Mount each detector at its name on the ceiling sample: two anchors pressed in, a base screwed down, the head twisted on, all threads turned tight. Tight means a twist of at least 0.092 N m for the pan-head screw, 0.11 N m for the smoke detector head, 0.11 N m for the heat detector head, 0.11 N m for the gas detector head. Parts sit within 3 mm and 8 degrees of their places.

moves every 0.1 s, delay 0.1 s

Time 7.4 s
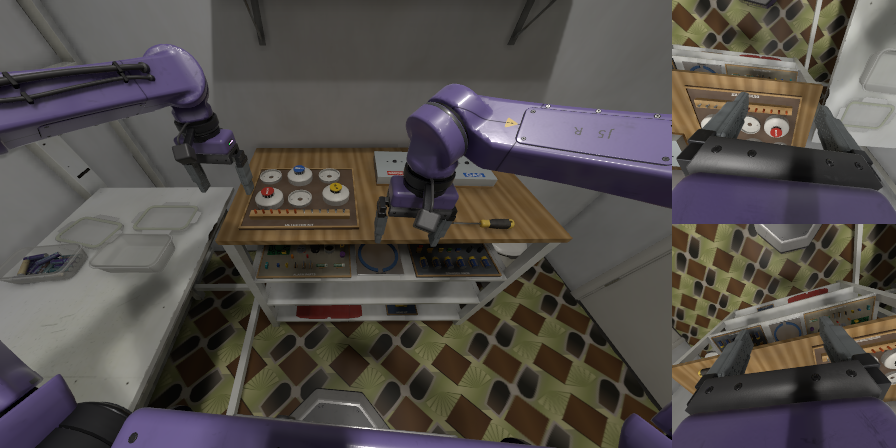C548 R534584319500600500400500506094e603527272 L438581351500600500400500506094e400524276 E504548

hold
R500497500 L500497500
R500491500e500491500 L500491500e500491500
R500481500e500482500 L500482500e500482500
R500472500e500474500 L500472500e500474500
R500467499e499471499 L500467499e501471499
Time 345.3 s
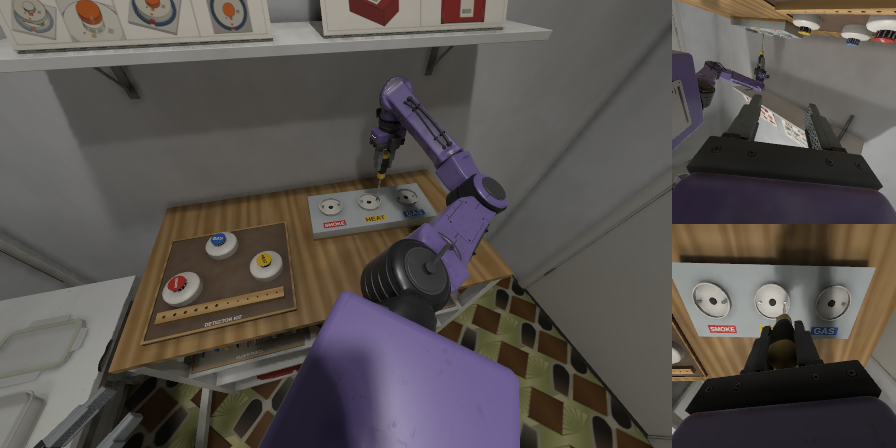C549 R538609411500600500592500539030e575581340 L416611255545506589411501545060e415579130 E438549

R501502497
R501507498
hold
R500504500
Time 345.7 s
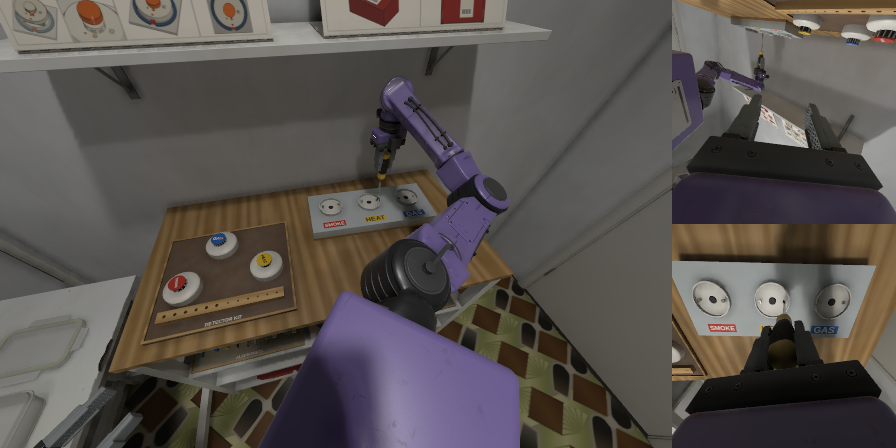C549 R538609410500600500592500539030e575581340 L416611255545506589411500545060e415579131 E438549

hold
hold
R500500501
R500496501
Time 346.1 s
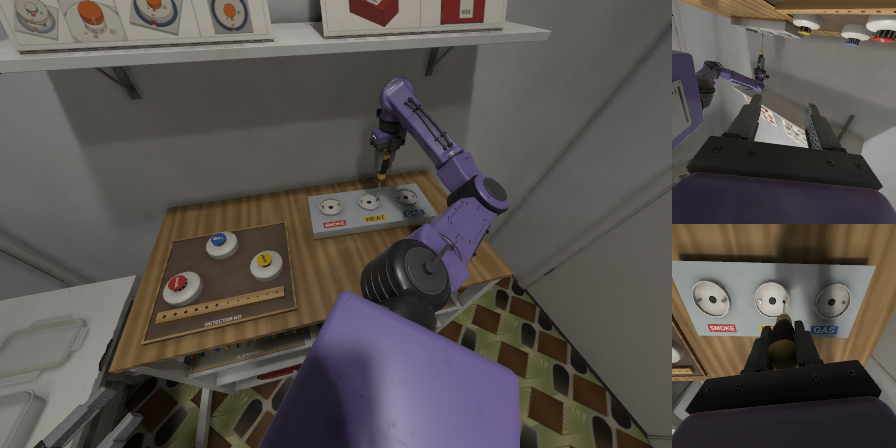C549 R538609410500600500592500539030e576581340 L416611255545506589411500545060e415579131 E438549

R499495502
R499497502
R499502501
R500507500
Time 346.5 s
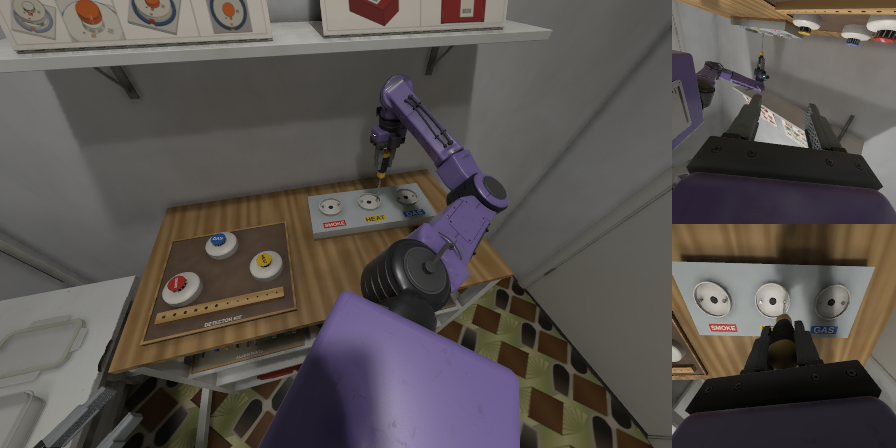C549 R538608410500600500592500539030e575580340 L416611255545506589411500545060e415579130 E438549

R500507500
hold
hold
hold
hold
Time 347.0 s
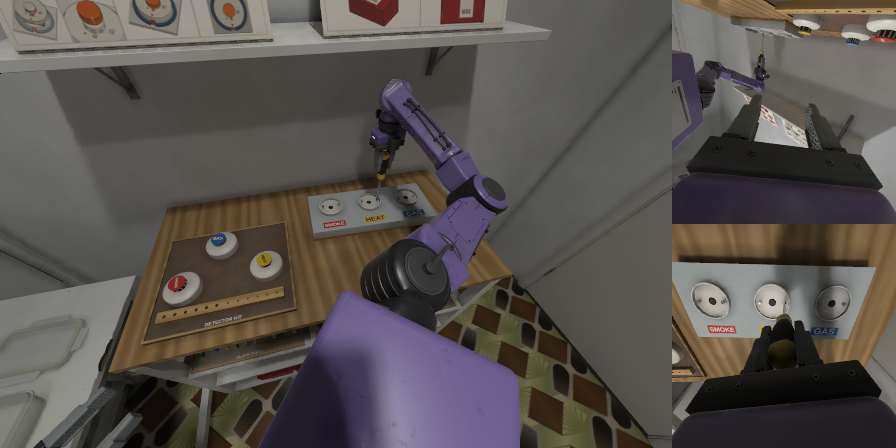C549 R538610411500600500592500539030e575581340 L416611255545506589411500545060e415579131 E438549

R500501500500503500500
R500501500500519501500
R501502500500538501500
R502502501499553501500
R502502500499559500500
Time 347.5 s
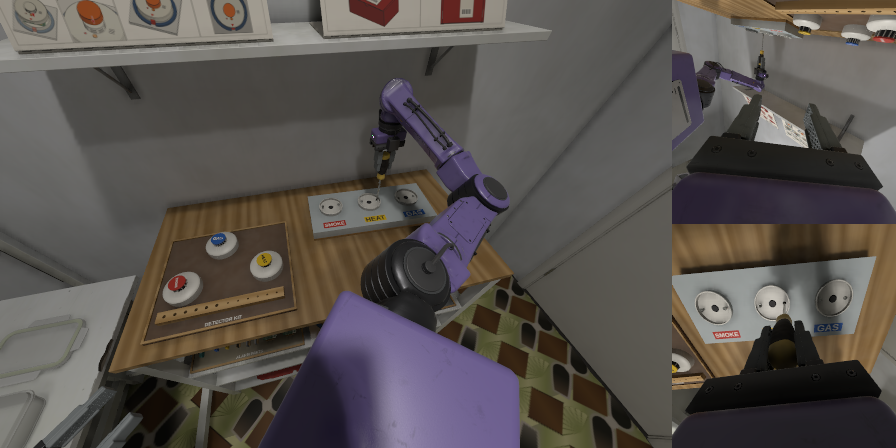C549 R538610411500600501597500523030e576580340 L416611255545506589411500545060e415579131 E438549

R502502500499561500500
R501502499499561500500
R502502499499561500500
R502502499499560500500e503491497
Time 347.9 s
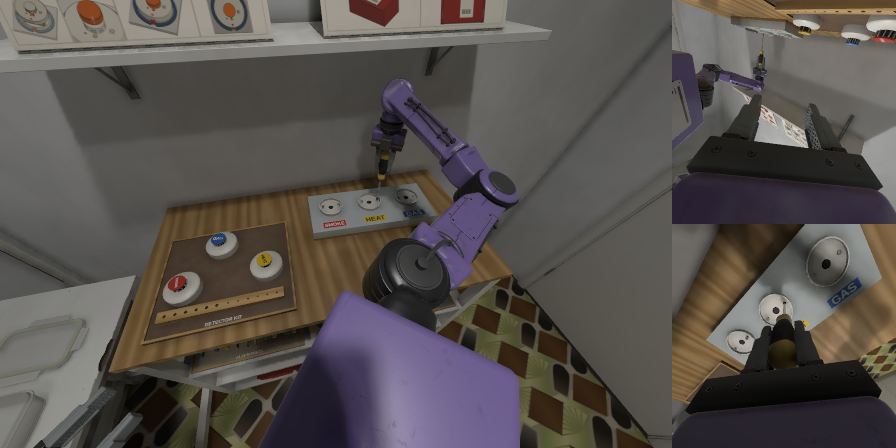C549 R539610411499600501590501456030e577576339 L416611255545506589411500545060e415579131 E438549

R501502498499561500500
R501502498499558500500
R501502498499542500500
hold
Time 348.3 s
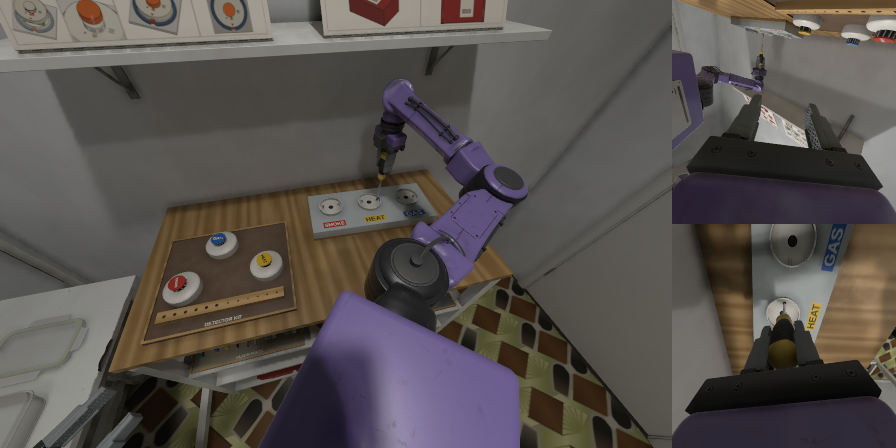C549 R539610410500600501541501409030e579573337 L416611255545506589411500545060e415579131 E438549

hold
R500502500
hold
hold
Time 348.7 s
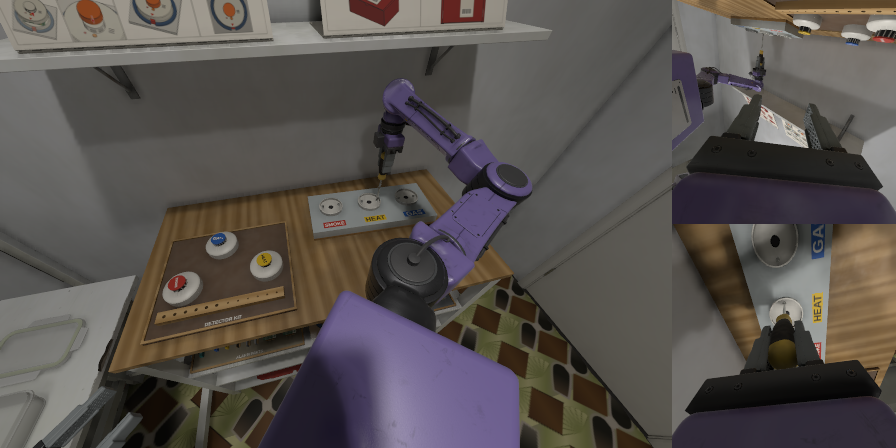C549 R540610410499600501523501403030e579571337 L416611255545506589411500545060e415579131 E438549

R500502499499521500500
R500502498498543500500
R500502497498560500500
R499502497498565500500
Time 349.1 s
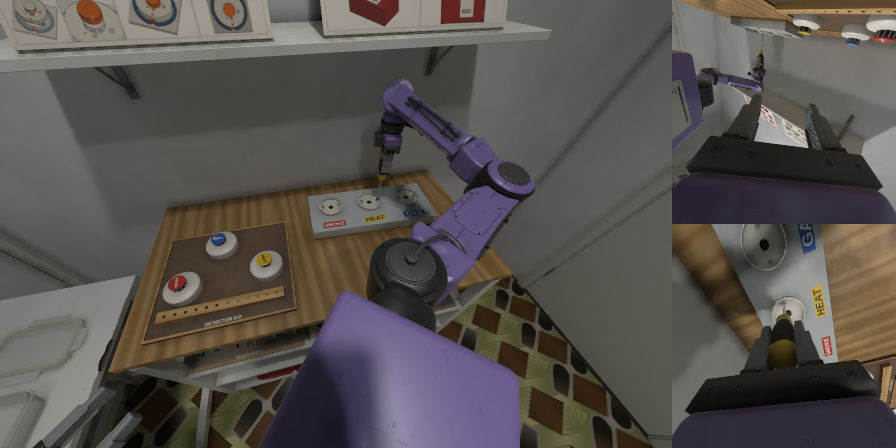C549 R540610410499600501495501400030e579570337 L416611255545506589411500545060e415579131 E438549

R499502497498566500500
R498502497498567500500
R498502498498567500500
R498502498498566500500e498485499
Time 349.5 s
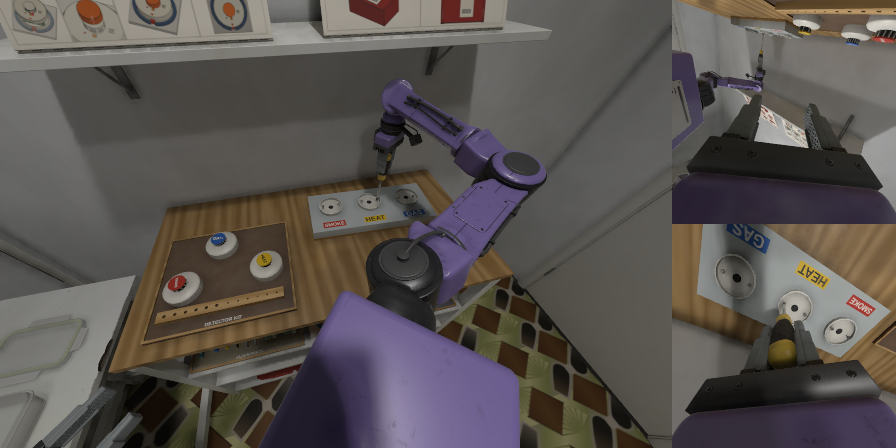C549 R539610409500600501428501431030e580564336 L416611255545506589411500545060e415579131 E438549

R498502499499566501500
R498502499499566501500
R497502499499567501500
R497502500499567501500
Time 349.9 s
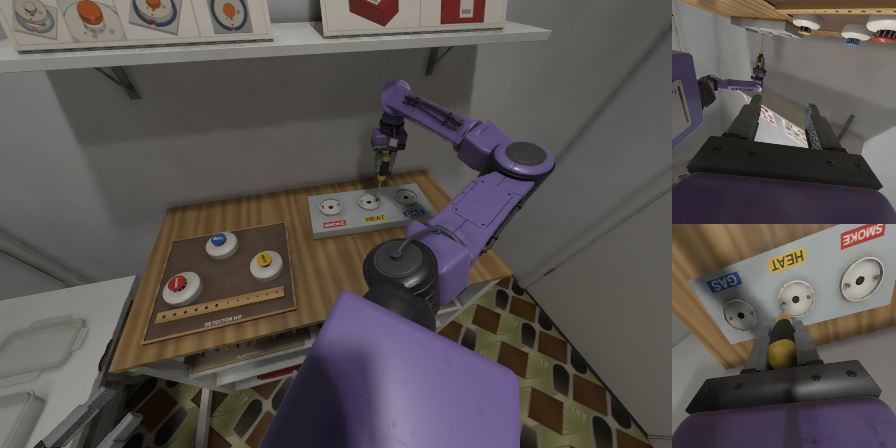C549 R539610409500600501400500500030e579559335 L416611255545506589411500545060e415579131 E438549

R497502500498567500500
R497502501498566501500
R498502501498566501500
R498502501499563501500e492484501
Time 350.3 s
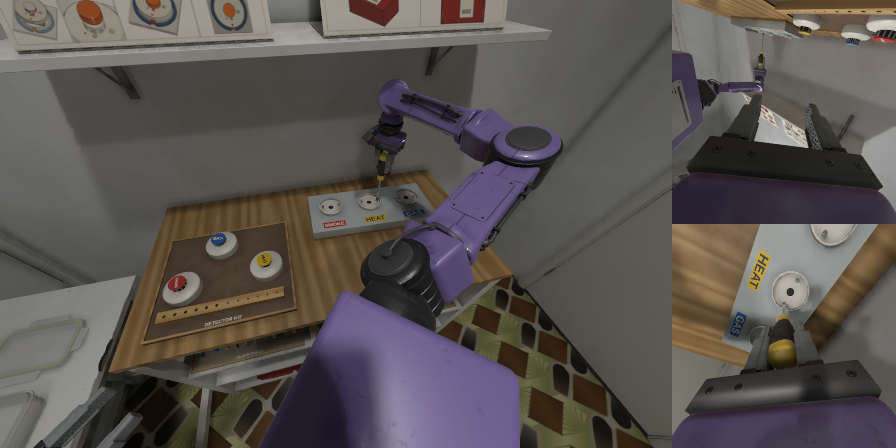C549 R538610409500600501428499569030e577552335 L416611255545506589411500545060e415579131 E438549

R498502500499546500500
R499502500
R499502500
hold
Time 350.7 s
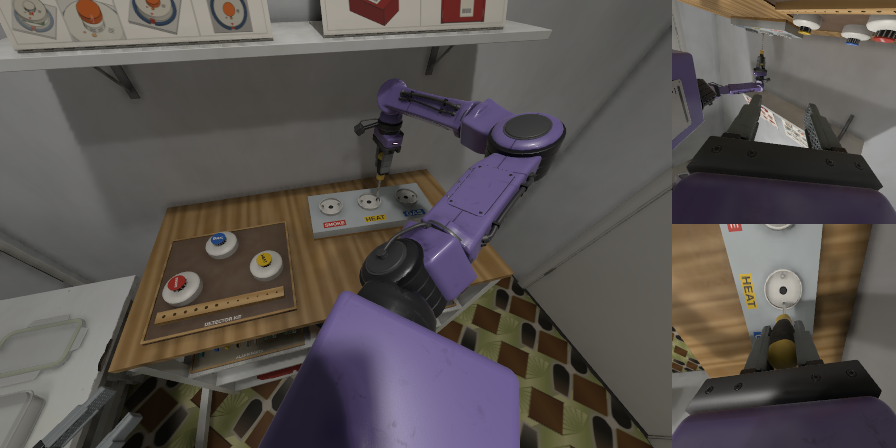C549 R538610410500600501469499595030e575547335 L416611255545506589411500545060e415579131 E438549

hold
R500500499499494501500
R500498499499486501500
R500497498499467501500
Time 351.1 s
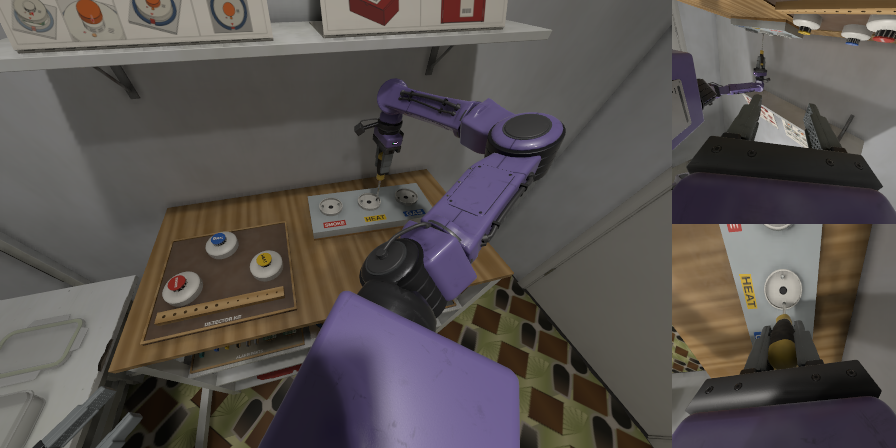C549 R538610410500600501467499595030e575547335 L416611255545506589411500545060e415579131 E438549

R500498498499450500500
R501498497499436500500
R501499497500431500500
R502500498500430500500
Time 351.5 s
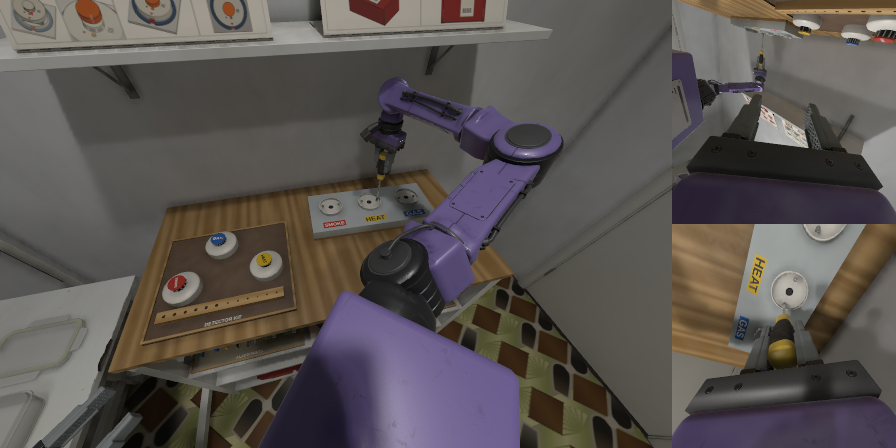C549 R538609409500600500422500562030e577551335 L416611255545506589411500545060e415579131 E438549

R502500499500430500500
R502500500500430500500
R502500500500430500500e504523502
R502500501500430500500
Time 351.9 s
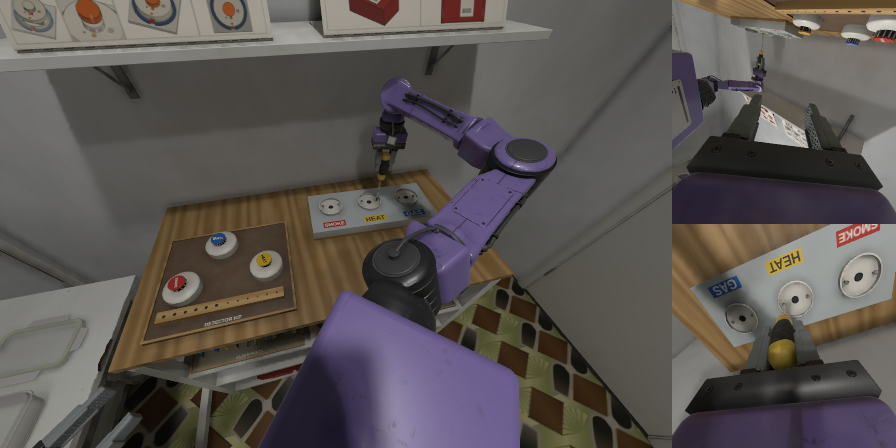C549 R539609409500600500401500486030e579557335 L416611255545506589411500545060e415579131 E438549

R502500501500430500500
R502500502500430500500
R502500502500430500500
R501500502500430500500
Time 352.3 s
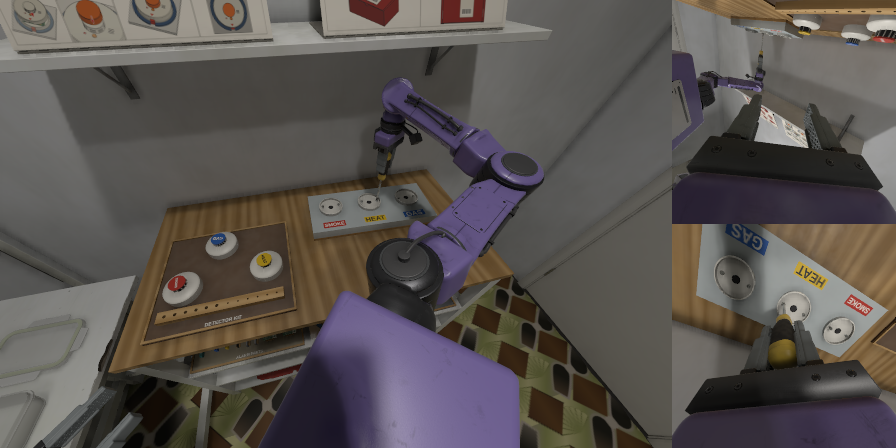C549 R539609409499600500442499418030e579565336 L416611255545506589411500545060e415579131 E438549

R501500502501430500500
R500500502501429500500
R500500502501429500500
R499500502500429500500
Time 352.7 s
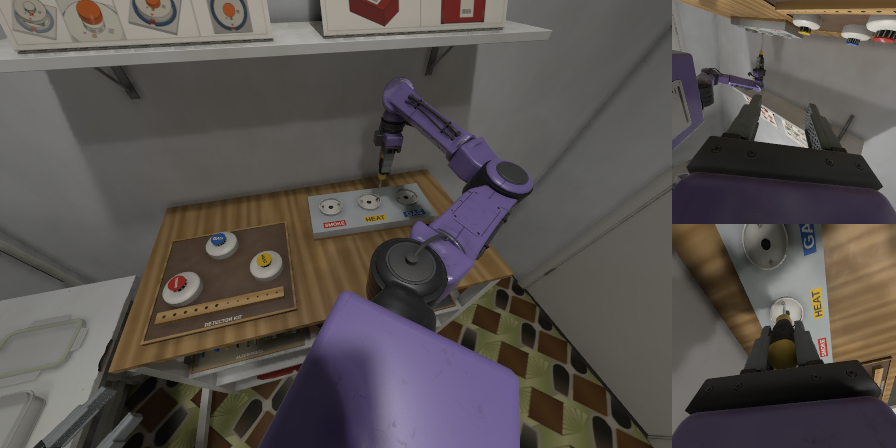C549 R540609410500600500520500402030e579570337 L416611255545506589411500545060e415579131 E438549

R499500502500430500500
R498500502500430500500
R498500502501430500500
R498500501501430501500e495517504
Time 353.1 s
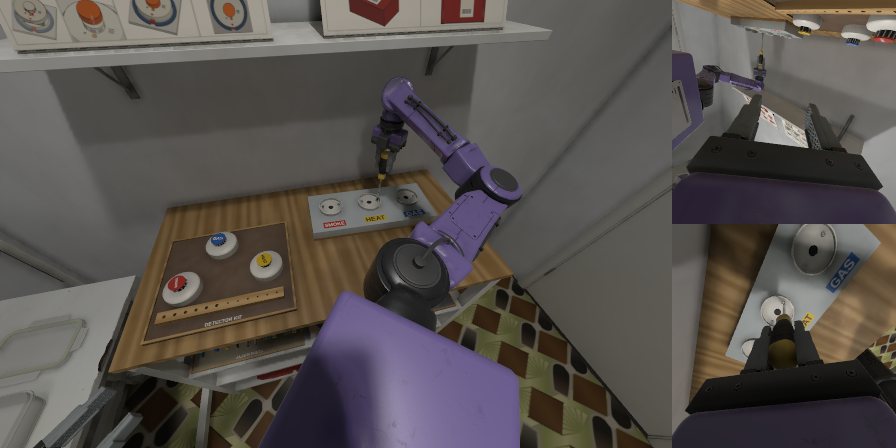C549 R539609410500600499585499447030e577575339 L416611255545506589411500545060e415579131 E438549

R498500500500430501500
R497501500500430501500
R497501500500433500500
R498502499500452500500
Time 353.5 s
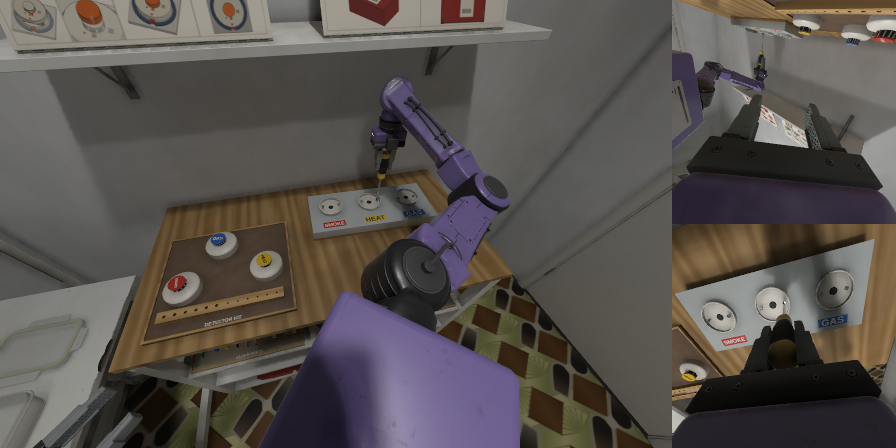C549 R538609411500600500597500525030e575580340 L416611255545506589411500545060e415579131 E438549

R499503499500478500500
R501504499500514500500
R502504500499542501500
R502503500499561501500
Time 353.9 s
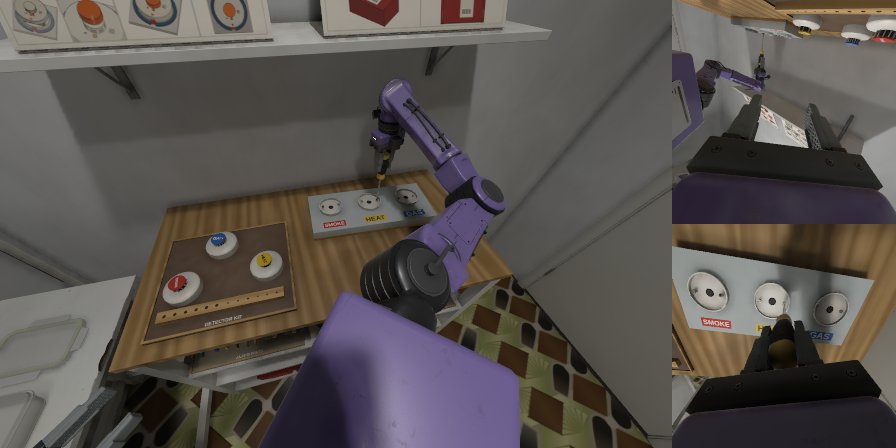C549 R538610411500600501590499544030e575582340 L416611255545506589411500545060e415579131 E438549

R502503500499564501500
R501503500499548500500
hold
hold
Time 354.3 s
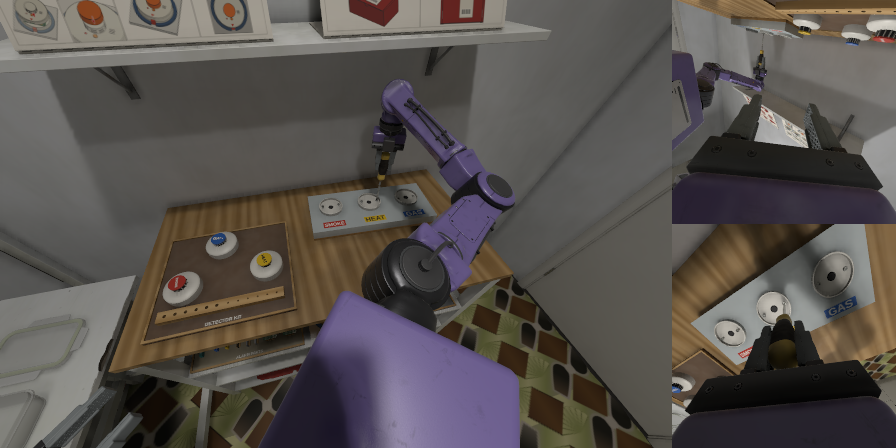C549 R539610411500600501598501483030e577578339 L416611255545506589411500545060e415579131 E438549

R500503500499503500500
hold
hold
hold
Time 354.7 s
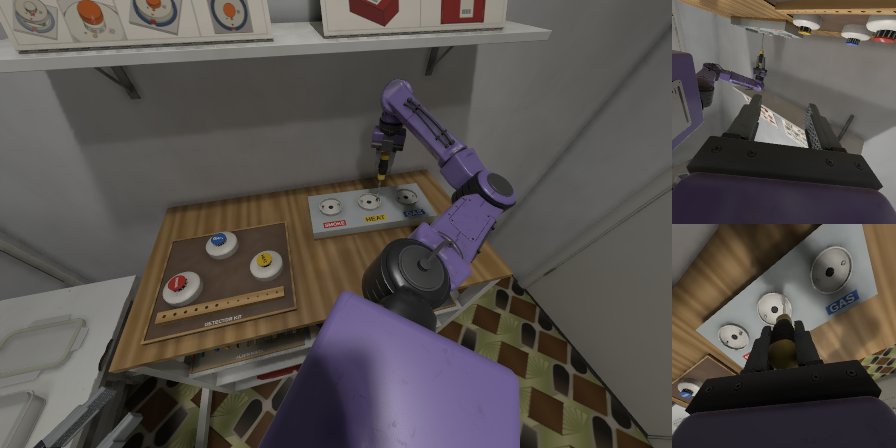C549 R539610411500600501598500478030e577578339 L416611255545506589411500545060e415579131 E438549

R500503500499522500500e500499500
R501503499499543500500
R501503498499560500500
R501503498499565501500
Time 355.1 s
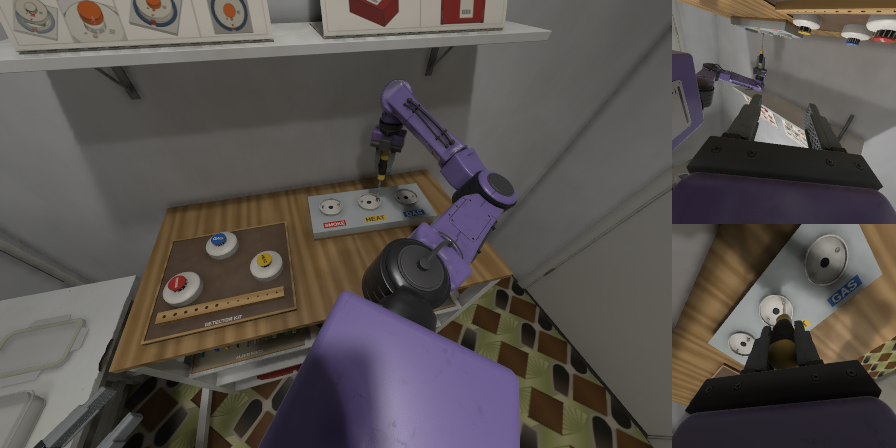C549 R539610411500600501588500453030e577578339 L416611255545506589411500545060e415579131 E438549

R500503498498566501500
R500503498498567501500
R499503499498567501500
R498502499498567501500
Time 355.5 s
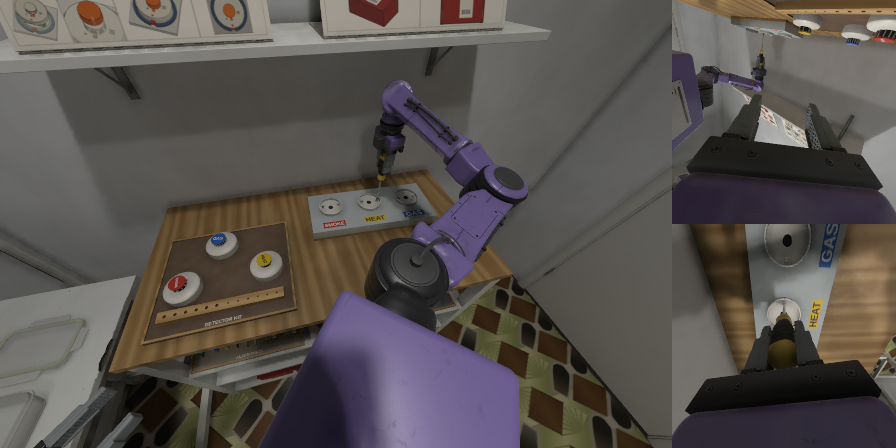C549 R539610410500600501532501405030e578573338 L416611255545506589411500545060e414579131 E438549

R498502499498567501500
R497502499498567501500
R498502500499567501500
R498502500499567501500e499486499
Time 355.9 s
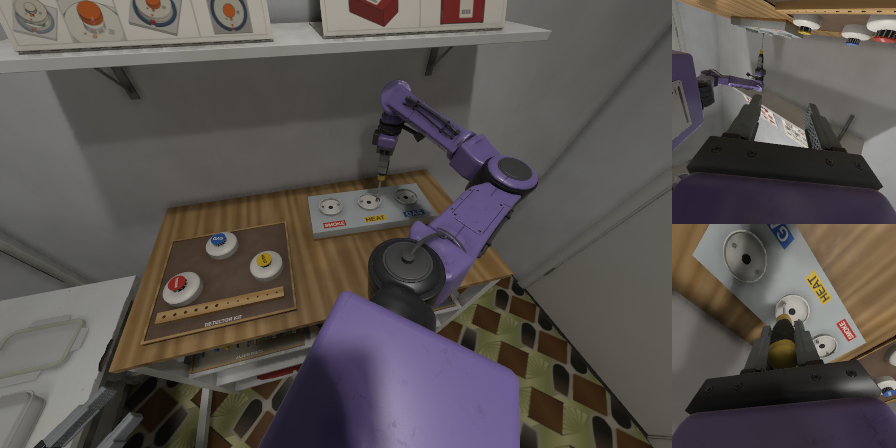C549 R539610410501600501458501409030e579568337 L416611255545506589411500545060e414579131 E438549

R498502500499567501500
R498502500500567501500
R499502500500567501500
R499502501500567501500
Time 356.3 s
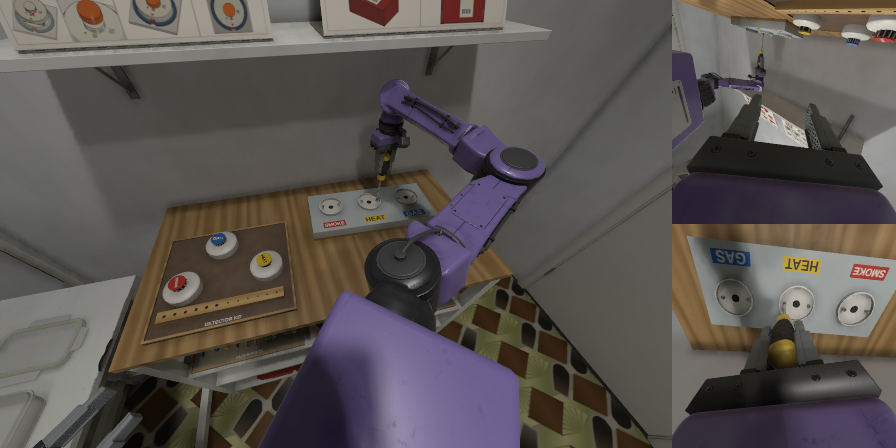C549 R539610410501600500407501463030e578562337 L416611255545506589411500545060e415579131 E438549

R499502501500567501500
R499502501500567501500e498486498
R500502501500567500500
R500502501500567500500
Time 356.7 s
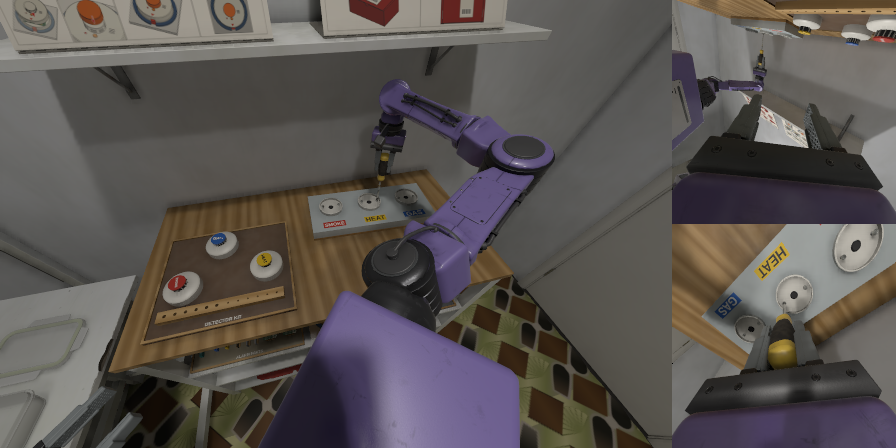C549 R539610410500600500407500538030e578557336 L416611255545506589411500545060e415579131 E438549

R500502501500567500500
R500502501500563500500
R500500500
R500498500499512499500
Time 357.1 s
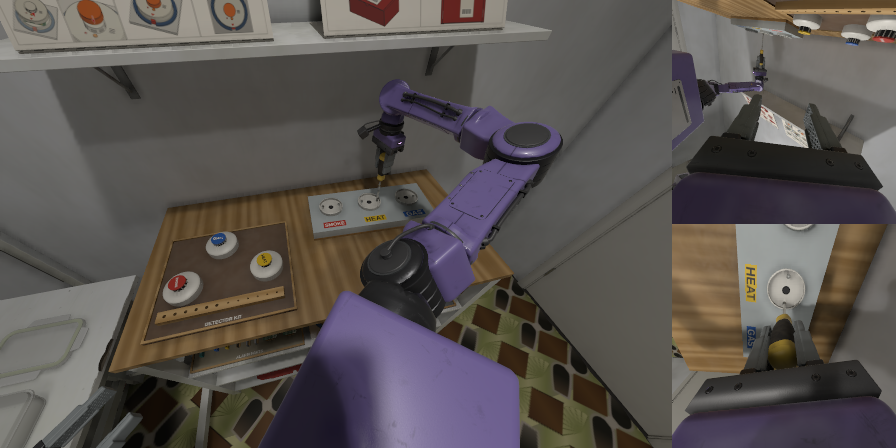C549 R538610410499600500457499590030e577551335 L416611255545506589411500545060e415579131 E438549

R500498500499477499500
R500498500499451500500
R500498499500436500500
R500499498501431500500
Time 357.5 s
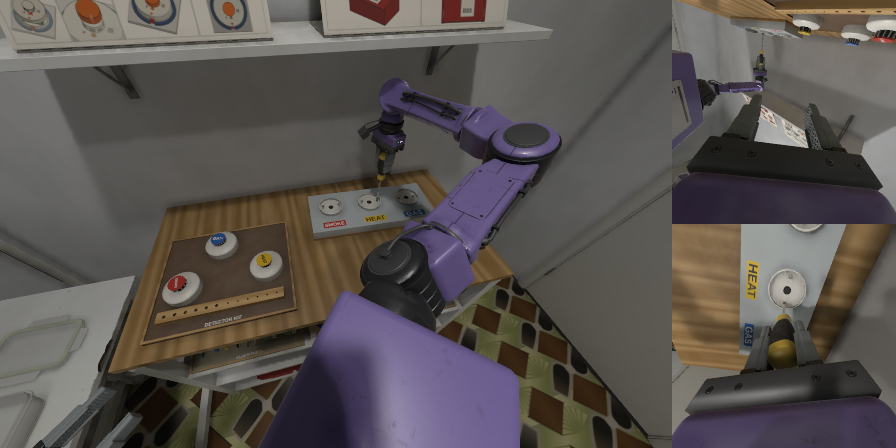C549 R538610410500600499436500577030e576551335 L416611255545506589411501545060e415579130 E438549

R501499499501430500500e506522501
R501500500500430500500
R500500500500430500500
R500500500500430499500
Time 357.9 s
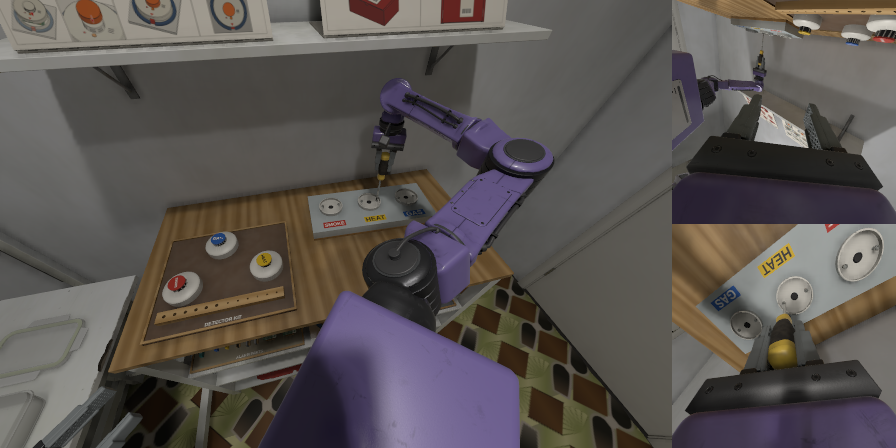C549 R539610409500600500400500506030e578558335 L416611255545506589411500545060e415579131 E438549

R500500500500430500500
R500500500500430500500
R500500500500430500500
R500500500500430501500
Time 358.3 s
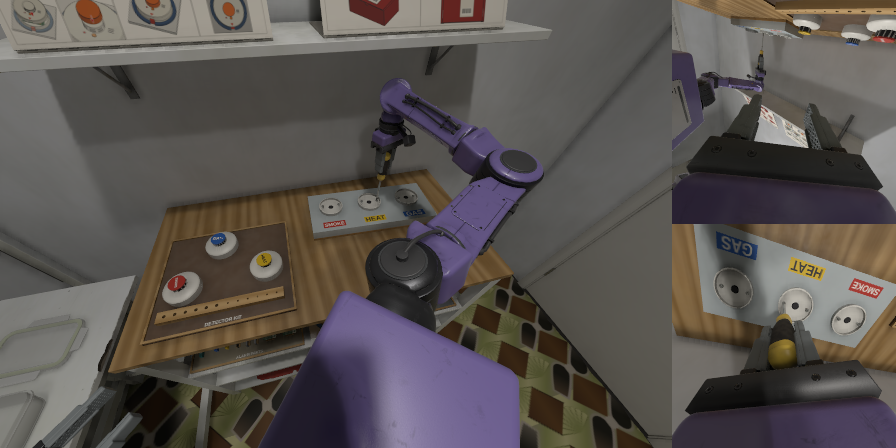C549 R539610410501600500427500432030e579564336 L416611255545506589411500545060e415579131 E438549

R500500500500430501500
R500500500499430501500
R500500500500429500500e498519503 Le500500500
R499500500499429500500
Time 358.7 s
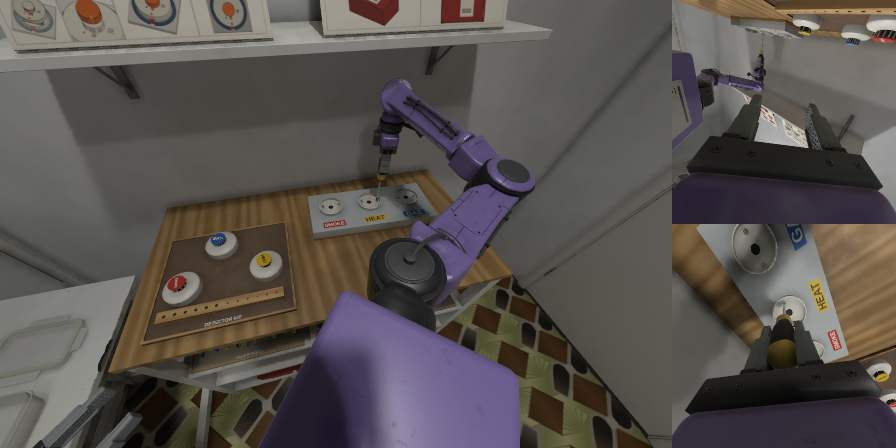C549 R539610410500600500499500400030e579569337 L416611255545506589411500545060e415579131 E438549

R499500500500429500500
R500501500499430500500
R500501500500430500500
R500501500500430500500
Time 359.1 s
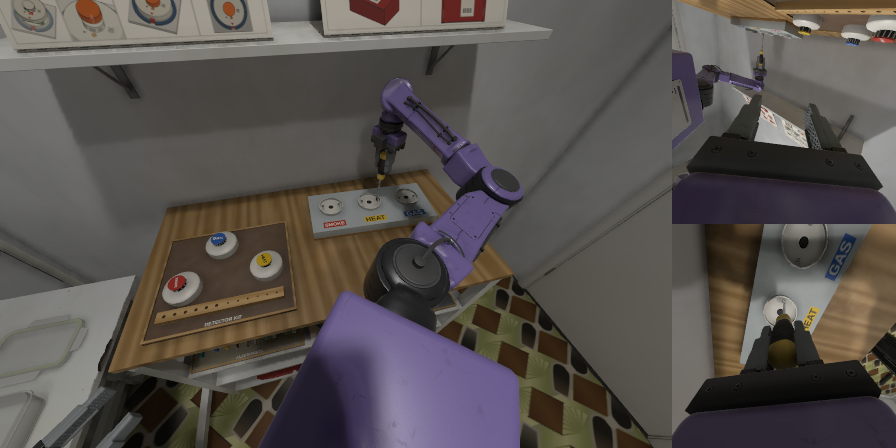C549 R539609410500600500572500431030e578575338 L416611255545506589411501545060e415579131 E438549

R500501500500430500500
R500500500500430499500
R501500500500430499500
R501501500500433499500e494516503
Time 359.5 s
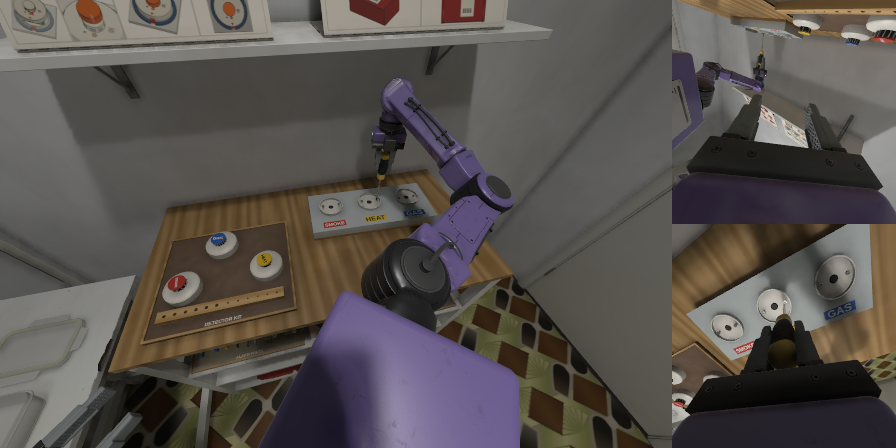C549 R538609410499600500600501505030e577579339 L416611255545506589411501545060e415579131 E438549

R501502500500452499500
R501504500500478499500
R501504500500514499500
R502504500500542499500
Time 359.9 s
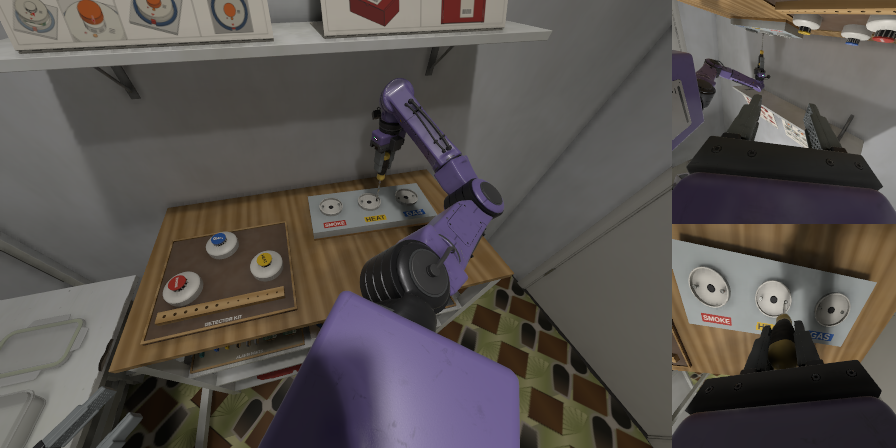C549 R538610410499600500585501553030e575584340 L416611255545506589411500545060e415579131 E438549

R502504501499561499500
R502504501499565499500
R502504501498548499500
R501504501499527499500
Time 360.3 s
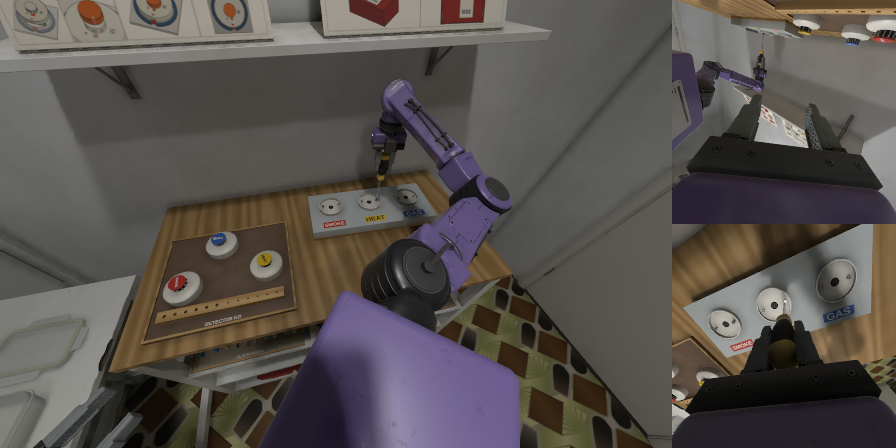C549 R538610410499600500600501493030e576580339 L416611255545506589411500545060e415579131 E438549

hold
hold
hold
hold
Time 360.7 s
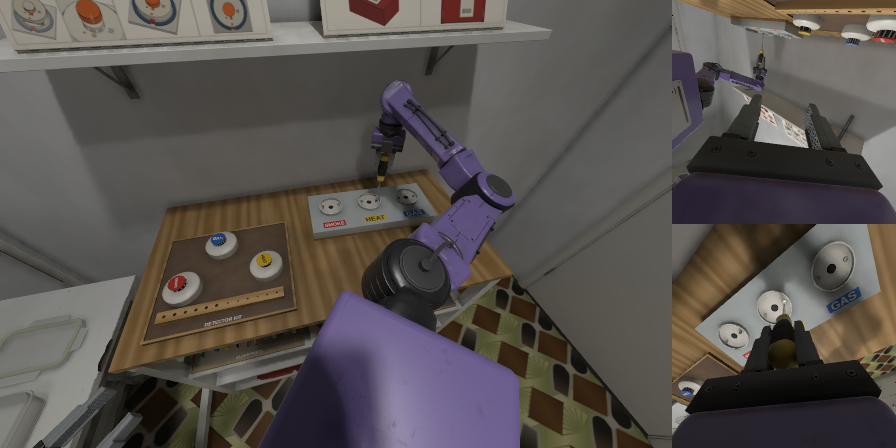C549 R538611410499600499598501478030e577579339 L416611255545506589411500545060e415579131 E438549

R501490500
R503482501
R512482503
R522489504
